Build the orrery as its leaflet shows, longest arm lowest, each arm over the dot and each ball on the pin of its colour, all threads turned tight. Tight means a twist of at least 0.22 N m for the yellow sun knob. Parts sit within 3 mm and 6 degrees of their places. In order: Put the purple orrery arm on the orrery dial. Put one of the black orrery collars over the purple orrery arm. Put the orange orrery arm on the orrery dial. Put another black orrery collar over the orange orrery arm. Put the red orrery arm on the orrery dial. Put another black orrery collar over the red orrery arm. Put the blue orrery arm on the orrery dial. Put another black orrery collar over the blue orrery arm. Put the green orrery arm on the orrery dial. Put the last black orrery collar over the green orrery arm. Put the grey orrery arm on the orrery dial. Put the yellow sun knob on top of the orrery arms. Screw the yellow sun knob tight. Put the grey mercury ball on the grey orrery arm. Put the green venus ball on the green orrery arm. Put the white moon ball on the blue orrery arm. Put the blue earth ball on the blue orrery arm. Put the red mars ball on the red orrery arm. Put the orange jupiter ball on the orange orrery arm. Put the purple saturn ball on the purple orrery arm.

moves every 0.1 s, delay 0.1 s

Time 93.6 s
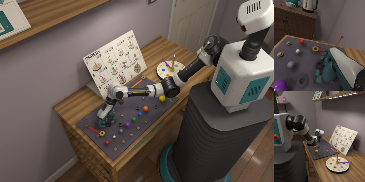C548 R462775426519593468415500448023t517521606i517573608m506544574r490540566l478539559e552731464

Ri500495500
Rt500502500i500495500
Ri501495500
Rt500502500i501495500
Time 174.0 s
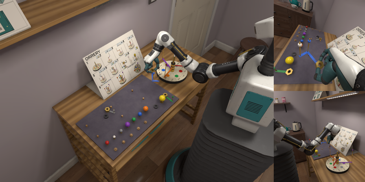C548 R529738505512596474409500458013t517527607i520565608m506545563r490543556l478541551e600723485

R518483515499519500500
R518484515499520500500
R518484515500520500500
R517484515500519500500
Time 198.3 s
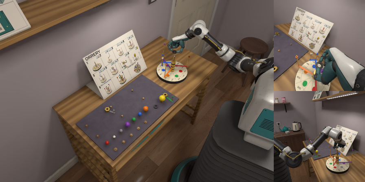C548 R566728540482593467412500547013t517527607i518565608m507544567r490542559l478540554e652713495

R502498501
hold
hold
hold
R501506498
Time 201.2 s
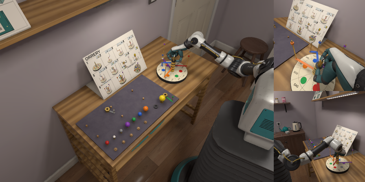C548 R566749541482593467412500547020t517522607i517571608m507544567r490542560l478540554e653719491

Rr500499505l501499504
R500495498i500500499m500500504r500500502
R500487498r500500502l500500502
R500476499
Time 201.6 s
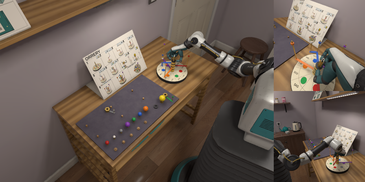C548 R566748541482593467412500547022t516521607i517572608m507543573r490540565l479539559e653719491

R500464499
R499456495500498500500
R497452489500496500500
R493456481500493500500
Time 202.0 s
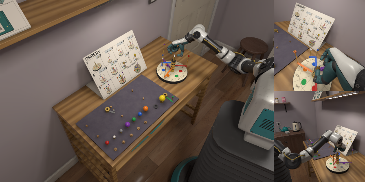C548 R566734540483593467411500546022t516521607i517572607m507543574r490540566l479539560e653715494

R490467472500489500500
R486482464500485500500
R484495457500483500500
R482504453499482500500
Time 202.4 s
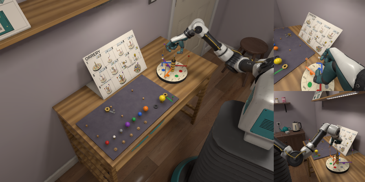C548 R562723528489593465405500530022t516521607i517572607m507543574r490540566l479539560e648713495

R482509451499481500500
R481512450500480500500
R481516451500480500500
R482522453500482500500
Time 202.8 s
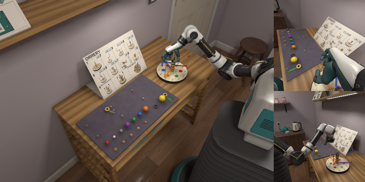C548 R554728509499593463400500504022t516521607i517572607m507543574r490540566l479539560e638720488

R484531457500483500500
R488539464500486500500
R491545472500489500500
R494547480500493500500
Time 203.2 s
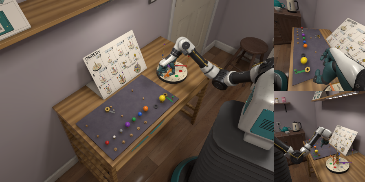C548 R549742493507593463402500481022t516521607i517572607m507543574r490540566l479539560e628728475

R496545488500496500500
R498538494500498500500
R500527498
R501516498
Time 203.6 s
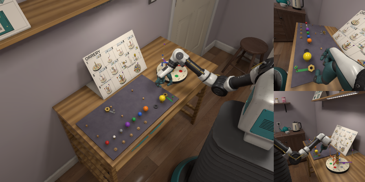C548 R547759489509592463403500476022t516521607i517572607m507543574r490540566l479539560e627733467

R501506499
hold
R500498499
hold
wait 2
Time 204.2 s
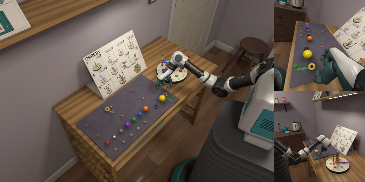C548 R547763489509593463403500476022t516521607i517572607m507543574r490540566l479539560e627734466

R502502494
R503507490
R504512486
R505514484
R504514487
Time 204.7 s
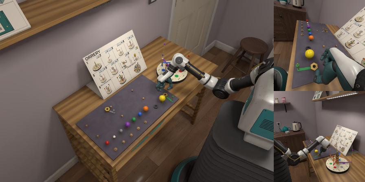C548 R548766486509593463403500476022t516521607i517572607m507543574r490540566l479539560e629736464

R503513491
R501511496
R501509498
R501505499
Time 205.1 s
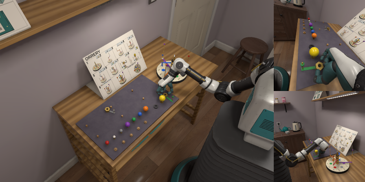C548 R549772482509593463403500476022t516521607i517572607m507543574r490540566l479539560e630738460

hold
hold
R500498498t501505499i500495500
hold
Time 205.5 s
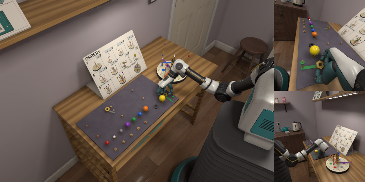C548 R549773482509593463403500476022t516521607i517572607m507543574r490540566l479539560e631738460

hold
Rt500502500i500495500
Rt500497500i501495500
Ri500500501
Rt500505498i501495497m500500499r500500499l500500499
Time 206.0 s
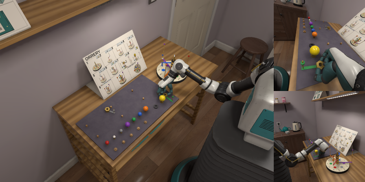C548 R549773482509593463403500476015t517525606i517566608m507543574r490540566l479539560e631738460

Rt501515495i502488493m500500497r500500497l500500497
Rt502521492i504482489l501500497
Ri504482491m500500497r500500497
Rt502520492i504481490m500500497r500500497l501501498
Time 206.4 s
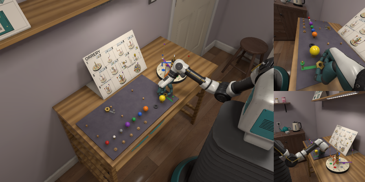C548 R549773482509593463403500476013t517526606i518565607m507544572r490540563l479539557e631738460

Rm500500497l500500498
Rm500500497r500500497l500500498
Rm500500497r500500497l500500498
R500494499
